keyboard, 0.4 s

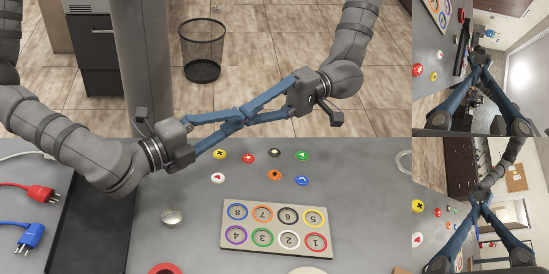R 59 519 590, 85 0 52, 0 -100 0, 3. L 83 519 602, -85 0 -52, 0 -100 0, 3. Camera 1383, 0 69 72, 100 0 0

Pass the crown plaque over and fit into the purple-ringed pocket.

R> a6 f1 s5 j1 x2 L> d11 w6 z13
